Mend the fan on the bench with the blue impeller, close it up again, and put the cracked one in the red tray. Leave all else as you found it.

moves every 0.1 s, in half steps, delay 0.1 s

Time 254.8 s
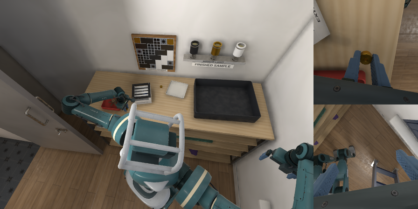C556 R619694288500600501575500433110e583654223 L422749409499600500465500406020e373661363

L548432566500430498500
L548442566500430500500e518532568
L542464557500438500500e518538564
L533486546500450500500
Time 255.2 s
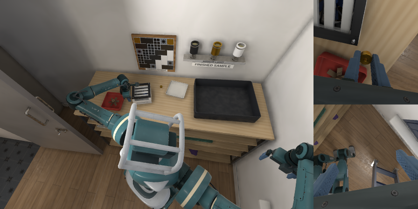C556 R619694288500600501575500433110e583654223 L432734422500600500512500401020e375666374

L518498527502470500500
hold
hold
hold
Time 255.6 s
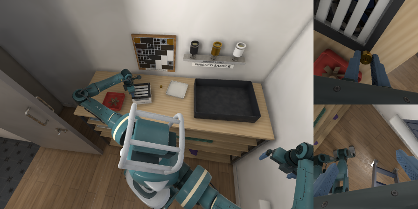C556 R619694288500600501575500433110e583654223 L436732429500600500536500407020e378671381

L494516497
L488532496
L490534496
L496524497
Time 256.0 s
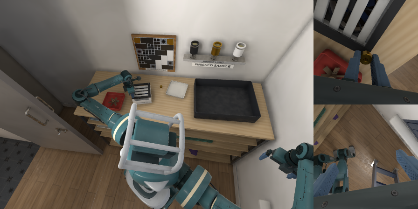C556 R619694288500600501575500433110e583654223 L435736428499600500535500406020e378670381

L500514500
hold
L500502500
hold
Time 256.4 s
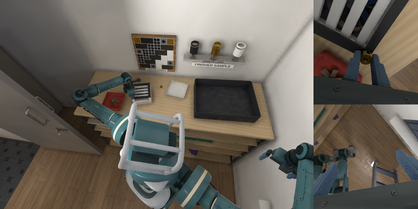C556 R619694288500600501575500433110e583654223 L434739428500600500535500406020e378670381

L500502500500508500500
L500502500500550500500
L500502500498594500500
L500502500498620500500
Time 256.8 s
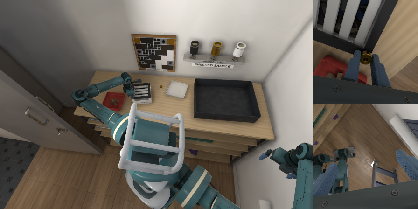C556 R619694288500600501575500433110e583654223 L434739428500600500514500401020e378670381

L500502500498624500500e498510502
L500502500500624500500
L500502500500624500500
L500502500498626502500
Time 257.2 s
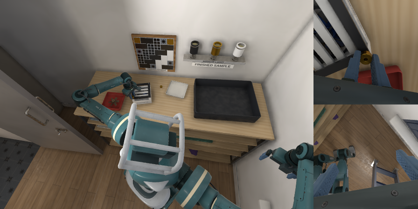C556 R619694288500600501575500433110e583654223 L435739428500600501432501426020e377671380

L500502500498624502500
L500502500498624502500e498510502
L500502500500624500500
L500502500500624500500
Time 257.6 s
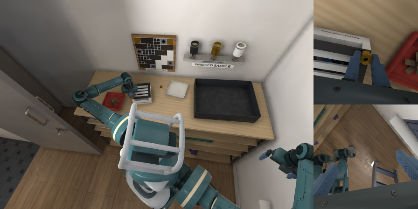C556 R619694288500600501575500433110e583654223 L435739428500600500400500506020e377672381

L500502500500624502500
L500502500498626502500
L500502500498626502500e498508502
L500502500500624502500
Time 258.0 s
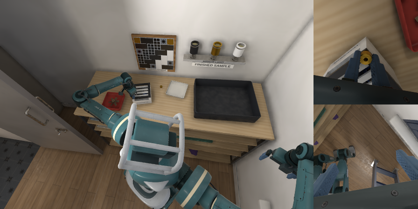C556 R619694288500600501575500433110e583654223 L435739428500600500442500581020e377672381

L500502500500624500500
L500502500500624500500
L500502500500624502500e500508502
L500502500500624502500
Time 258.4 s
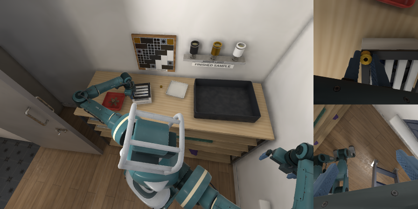C556 R619694288500600501575500433110e583654223 L435739428500600500526500597020e377673381

L500502500498626502500
L500502500498626500500
L500502500498624500500
L500502500500624502500e500508502
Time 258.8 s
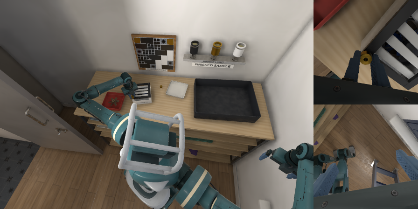C556 R619694288500600501575500433110e583654223 L435739428500600500592500540020e377674381

L500502500500624502500
L500502500498624502500
L500502500498616502500
L500502500500576502500
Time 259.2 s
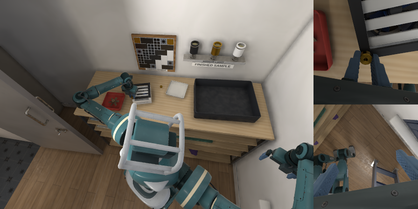C556 R619694288500600501575500433110e583654223 L435739428500600500589500455020e376675381

L500502500500530500500
hold
hold
L500502500500500500511
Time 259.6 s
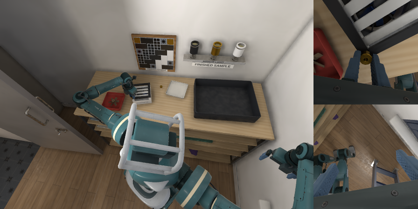C556 R619694288500600501575500433110e583654223 L435739428500600500577500436020e376675381

hold
hold
hold
L500500500500490500500
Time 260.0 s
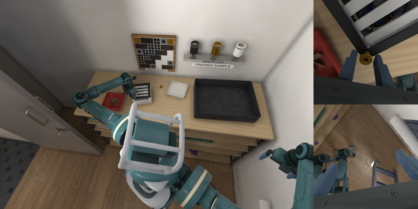C556 R619694288500600501575500433110e583654223 L435739428500600500576500436031e376675381

L500498500500450500500
L500498500500406500500e502502502
L500498500500382500500
L500500500500376500500
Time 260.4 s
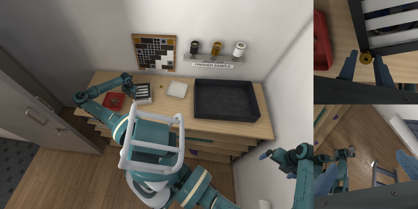C556 R619694288500600501575500433110e583654223 L435739428500600500597500475031e376675381

L500500500500376500500
L500500500502376500500e500500500
L500500502502376500500
L500500500502376498500
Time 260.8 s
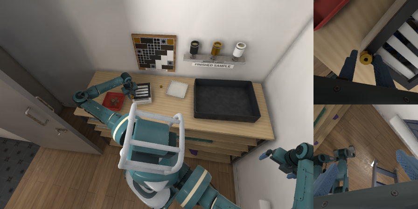C556 R619694288500600501575500433110e583654223 L435739428500600500581500559031e377674381

L500500500500376498500
L500500500500376500500
L500500500500376500500e502502502
L500500500500376500500
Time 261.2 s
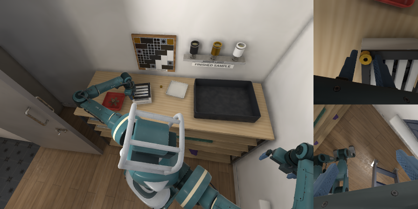C556 R619694288500600501575500433110e583654223 L434739428500600500506500600031e377673381

L500500500502376500500
L500500500502376500500
L500500500502376500500
L500500500500376498500
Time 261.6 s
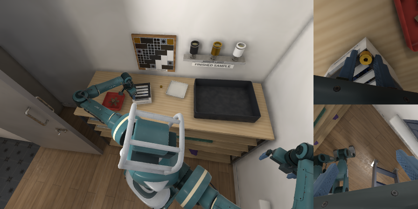C556 R619694288500600501575500433110e583654223 L435739428500600500426500568031e377673381

L500500500500374498500e498500498
L500500500500376500500
L500500500500376500500
L500500500500376500500
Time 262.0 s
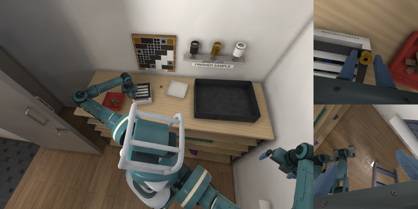C556 R619694288500600501575500433110e583654223 L435739428500600500401500486031e377672381

L500500500502376500500
L500500500502376500500e500500500
L500500500500376500500
L500500500500376500500
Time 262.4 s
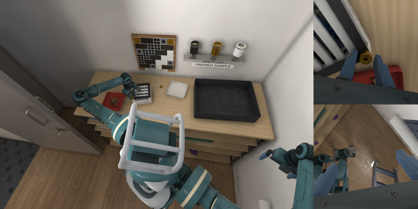C556 R619694288500600501575500433110e583654223 L434739428500600500449500414031e377671381

L500500500500376500500
L500500500500384500469
L500500500500424500500
hold
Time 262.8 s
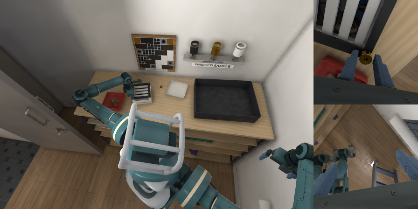C556 R619694288500600501575500433110e583654223 L434739428500600500529500404025e378670381

hold
L500500500500508500500
L500502500500548500500
L500502500500594500500
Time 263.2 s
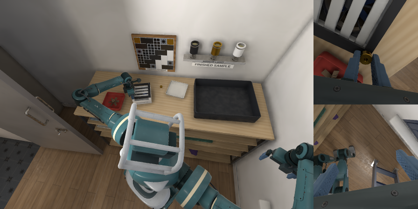C556 R619694288500600501575500433110e583654223 L434739428500600500530500404022e378670381

L500502500500620500500e498508500
L500502500500624500500
L500502500500624500500
L500504500500624500500
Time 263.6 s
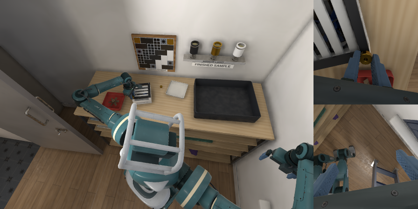C556 R619694288500600501575500433110e583654223 L435739428500600500449500414022e377671381

L500504500498624500500e498510502
L500504500498624502500
L500504500500626502500
L500502500500626500500
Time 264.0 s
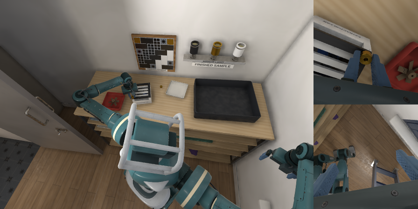C556 R619694288500600501575500433110e583654223 L435739428500600500401500485022e377672381

L500502500498624500500
L500502500498624502500e498510502
L500502500500624500500
L500502500500624500500
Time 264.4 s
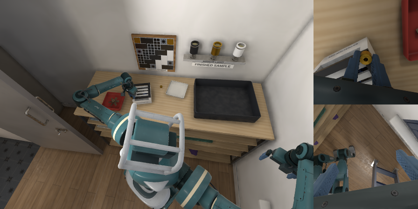C556 R619694288500600501575500433110e583654223 L435739428500600500426500567022e377673381

L500502500500624502500
L500502500500624502500
L500502500500624500500
L500502500498624500500e500510502
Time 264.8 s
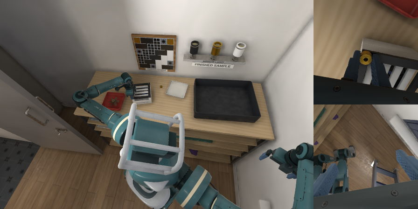C556 R619694288500600501575500433110e583654223 L435739428500600500505500600022e377673381

L500504500498624502500
L500502500500626500500
L500502500500626500500
L500502500498624500500
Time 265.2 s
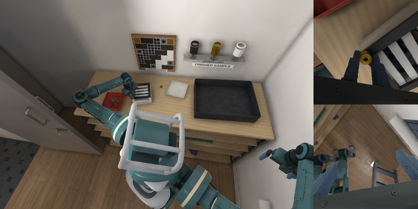C556 R619694288500600501575500433110e583654223 L435739428500600500581500559021e377674381

L500502500498624502500
L500502500500624502500e500508502
L500502500500624500500
L500502500500616500500
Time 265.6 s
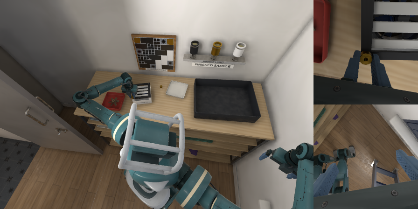C556 R619694288500600501575500433110e583654223 L435739428500600500597500475021e376675381

L500502500500576502500
hold
L500502500500506500500
hold
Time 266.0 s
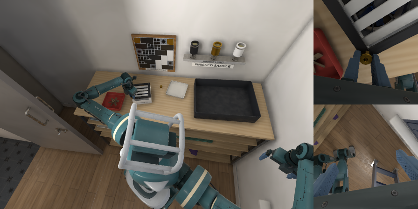C556 R619694288500600501575500433110e583654223 L435739428500600500576500435021e376675381

hold
L500502500500498500510
hold
hold
